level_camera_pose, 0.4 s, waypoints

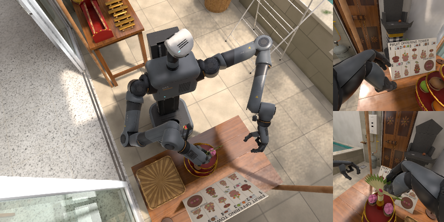R 168 896 131, 51 84 20, 57 -16 -80, 0, tips 17 39 123, 24 56 124, 6 52 124, -13 42 57. L 444 1033 197, -49 82 -29, -51 0 86, 49, tips 17 -14 124, 27 -80 125, 6 -80 125, -13 -40 66. Base. Camera 1335, -2 93 37, 100 3 0
R542724283551584520557484420000t500500500i500500500m500500500r500500500 L611758299451582471449500586049t500500500i500500500m500500500r500500500 B500500500

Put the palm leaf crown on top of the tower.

R542727283551584520557484419000t502514495i500495498m500493496r500499501 Lt499500500
